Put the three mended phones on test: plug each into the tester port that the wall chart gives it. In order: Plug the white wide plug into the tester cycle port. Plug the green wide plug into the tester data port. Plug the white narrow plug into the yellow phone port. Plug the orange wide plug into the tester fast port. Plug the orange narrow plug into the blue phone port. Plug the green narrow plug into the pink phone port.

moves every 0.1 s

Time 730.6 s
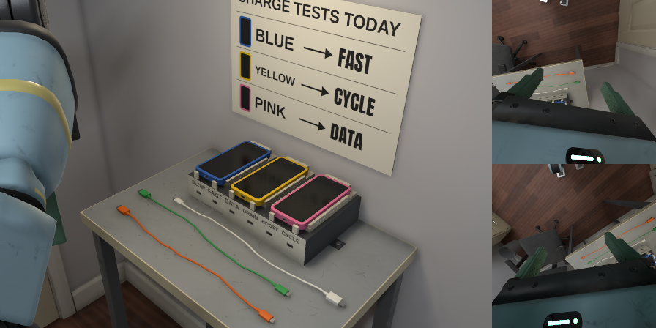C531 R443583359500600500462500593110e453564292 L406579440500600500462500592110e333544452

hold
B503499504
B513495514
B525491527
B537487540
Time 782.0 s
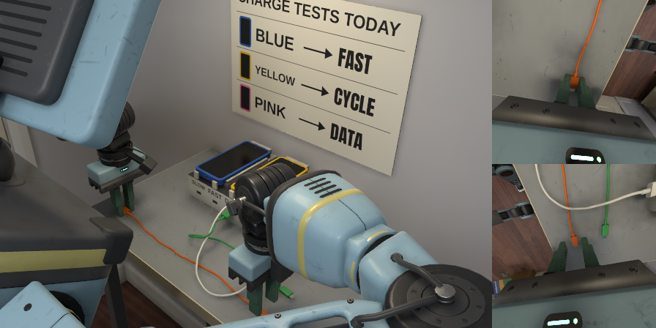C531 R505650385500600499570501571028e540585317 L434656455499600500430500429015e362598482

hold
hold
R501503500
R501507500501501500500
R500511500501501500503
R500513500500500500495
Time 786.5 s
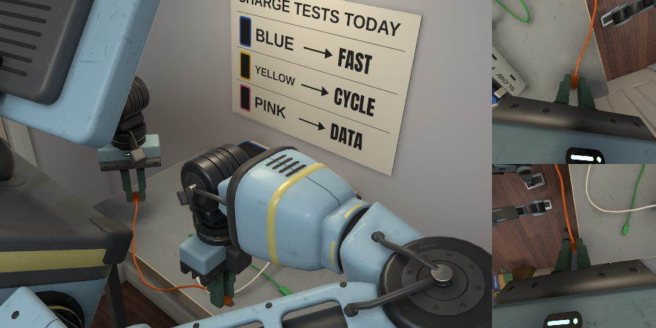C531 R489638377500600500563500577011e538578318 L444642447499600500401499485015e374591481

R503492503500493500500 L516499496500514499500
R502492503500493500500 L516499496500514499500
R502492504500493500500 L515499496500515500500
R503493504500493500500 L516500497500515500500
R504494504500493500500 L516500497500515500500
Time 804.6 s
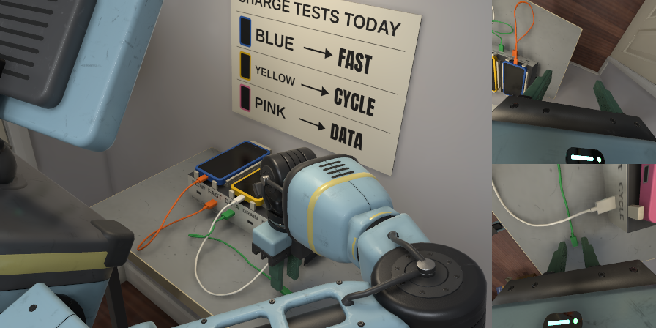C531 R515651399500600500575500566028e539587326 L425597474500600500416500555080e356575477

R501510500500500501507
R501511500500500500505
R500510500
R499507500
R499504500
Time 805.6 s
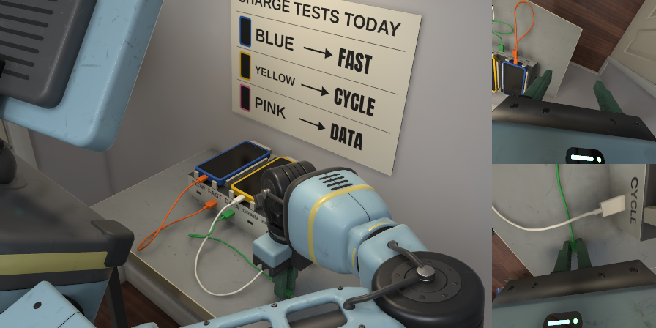C531 R515657399500600500575500566012e540590326 L425597474500600500416500555080e356575477

hold
hold
hold
R500494500500498500500e499494500
R498487499500494500500
R496482499500490500500
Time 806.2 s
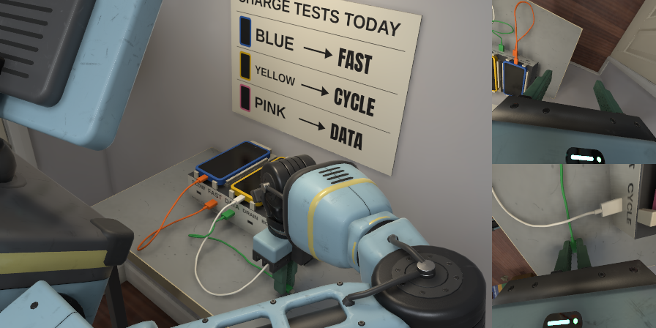C531 R515654399500600500573500569011e540587326 L425597474500600500416500555080e356574477

R496481499499488500500
R496483500499486500500
R496487500500485500500
R495490502500485500500
R496491503500486500500
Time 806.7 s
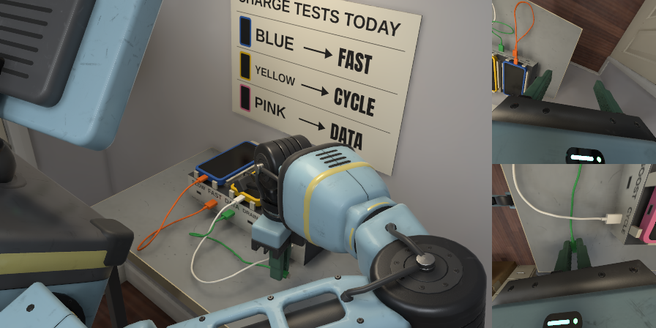C531 R512645399500600499550501587011e539585327 L425597474500600500416500555080e356574477

R496492504500485501500
R496493504500485501500e498495504
R496494504500485500500
R496494504500486500500
R496495505500486500500
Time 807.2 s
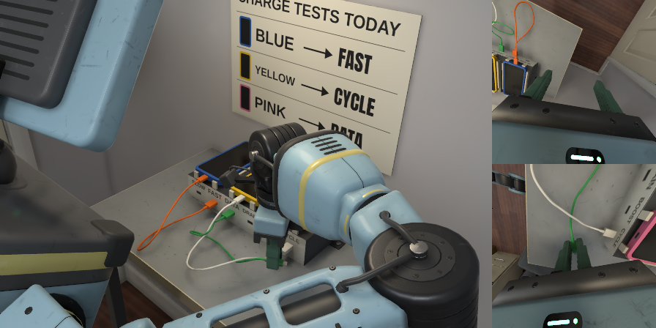C531 R510642401500600499524501597011e538583329 L425597474500600500416500555080e356575477

R496496505500485500500
R497496505500485500500
R497496506500485500500
R498497506500485500500
R498498506500485500500
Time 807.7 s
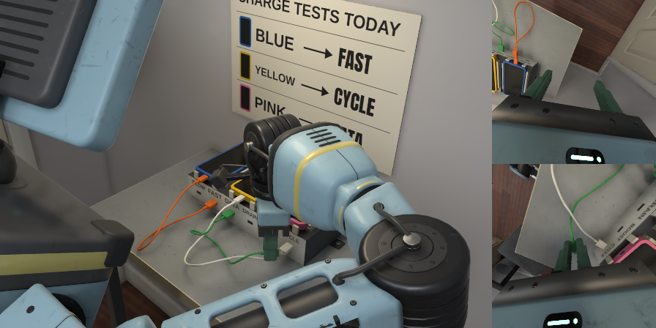C531 R508640404500600499495501600011e537583332 L425597474500600500416500555080e356575477

R499498506500486500500
R499497506500486500500e498497506
R499498506500485500500
R498499507500485500500
R499499507500485500500
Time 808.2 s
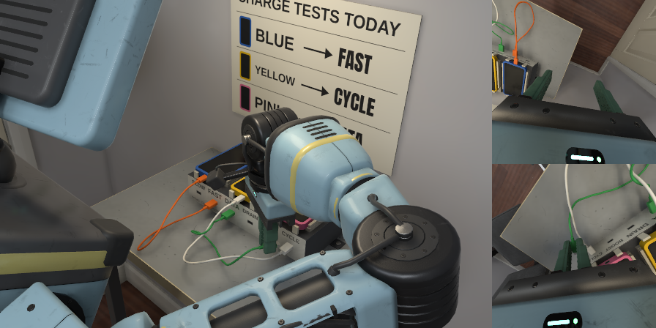C531 R507639407500600499468501595011e537583336 L425597474500600500416500555080e356574477

R500498508501485500500
R500498509501486500500
R499499509500486500500
R499499509500485500500
R501500511500485500500
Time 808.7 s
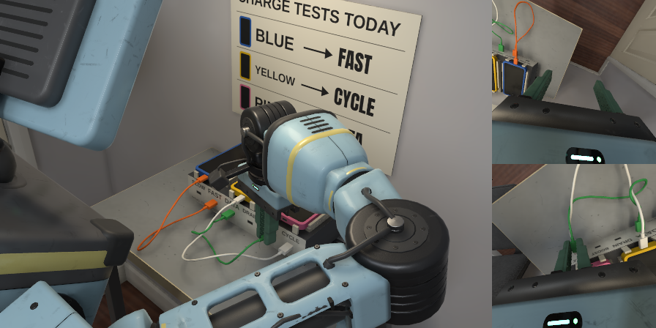C531 R507638412500600500443500582011e536584340 L425597474500600500416500555080e356574477

R505500515500486500500
R509501518500487500500e495499513
R510501516500489499500
R508500511500493499500
R504500505500497500500
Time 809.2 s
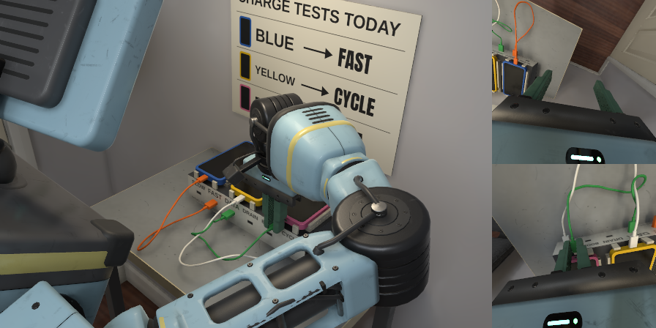C531 R511638420501600499428501569011e533584346 L425597474500600500416500555080e356575477

hold
hold
hold
R501499501
R502499501
R502500501
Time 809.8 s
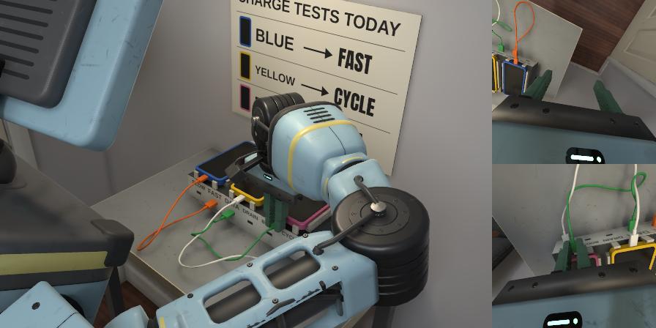C531 R512638420501600499428501569011e533585346 L425597474500600500416500555080e356575477

R502500501
R502500502
hold
R502500502
hold
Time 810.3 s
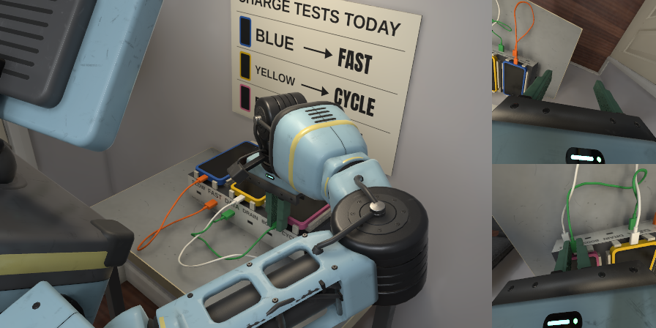C531 R512638421500600499428501569011e533585347 L425597474500600500416500555080e356575477

hold
R501499501
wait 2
R502500502
R503500503
R504500504
R505500505
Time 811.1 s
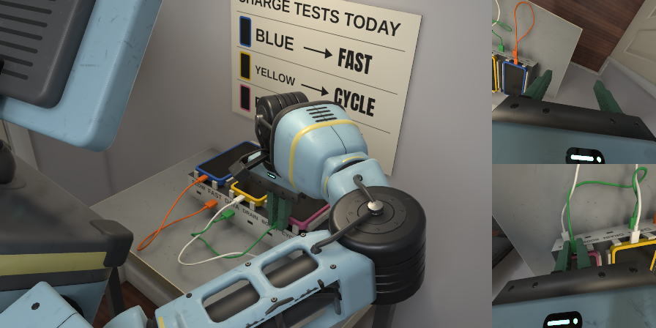C531 R513638421500600499428501569011e533585347 L425597473500600501416500555080e356575477

R505500505
R505500505
R505499505
hold
hold
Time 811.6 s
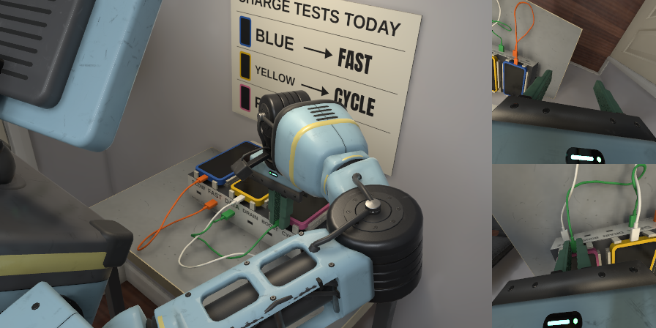C531 R513638422500600498428501569011e532585348 L425597473500600501416500555080e356575477

hold
R502500503
R501500501502500499500
R499499500
R498499499
hold
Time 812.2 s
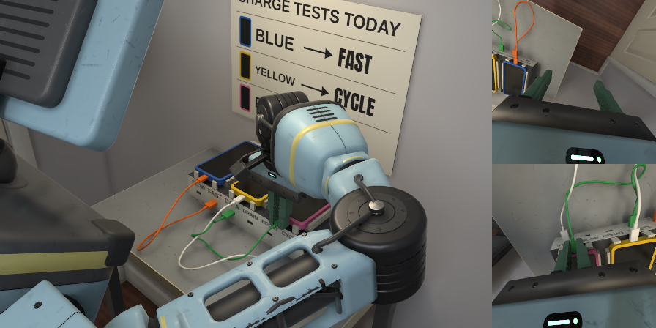C531 R513638422501600500428501569011e533585347 L425597474500600500416500555080e356575477

R499499499
hold
hold
R499499499500500500514
R499499499500500500510
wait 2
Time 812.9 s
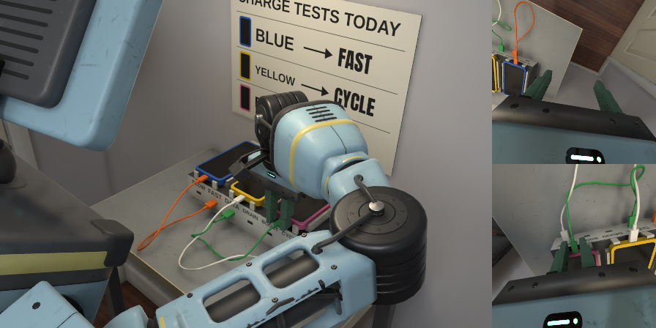C531 R513638422501600500428500569021e533585347 L425597474500600500416500555080e356575477

R500496499
R500487499
R497477498500500500515
R492469495
R487465493500500500539
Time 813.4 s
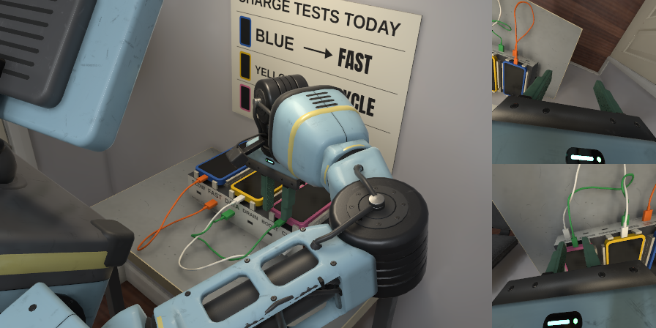C531 R511629421501600500428500569037e532581346 L425597474500600500416500555080e356575477

R483466492
R481468491499500500533e494480498
R480468491
R479469491500500500525
R477470490
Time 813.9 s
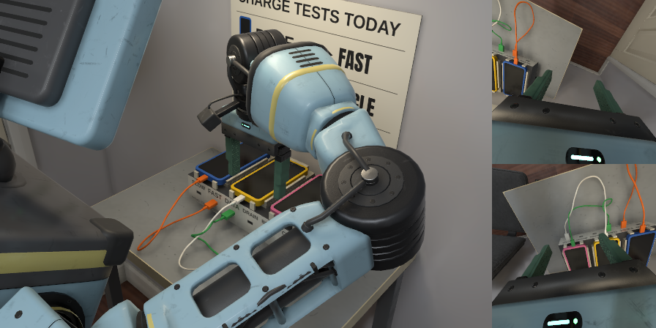C531 R501611416501600500428501569098e529571345 L425597474500600500416500555080e356574477

R479473491500500500512
R484481493
R490490496
R496496498 L500500500
hold
